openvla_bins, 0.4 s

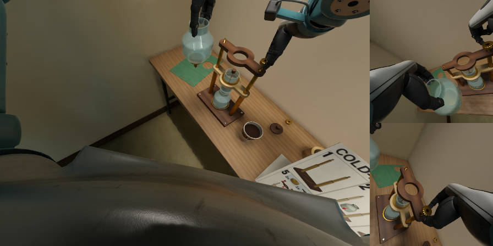R 246 -186 366, -1 44 90, 38 -83 41, 12, tips 15 27 124, 15 64 126, 6 44 65. L 43 -275 342, 0 44 90, -48 79 -38, 49, tips 15 -12 125, 21 -76 125, 4 -77 125. Base. Camera 1350, 0 -44 -90

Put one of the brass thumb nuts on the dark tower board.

128 130 133 128 128 128 0 128 128 128 128 128 128 128 128 128 128 128 128 128 128 128 90 128 128 128 128 128 128 128 128 128 128 128 128
